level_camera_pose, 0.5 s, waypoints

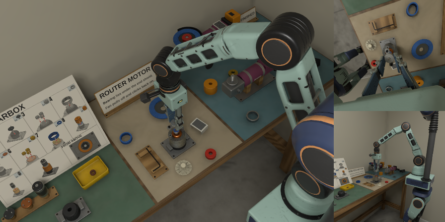R -67 965 684, 0 100 0, -58 0 82, 31. Base. Camera 1118, -8 80 60, 100 10 0
R483741421500600500442500582031 B500500500

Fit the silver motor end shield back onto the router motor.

R483745421500600500444500583025
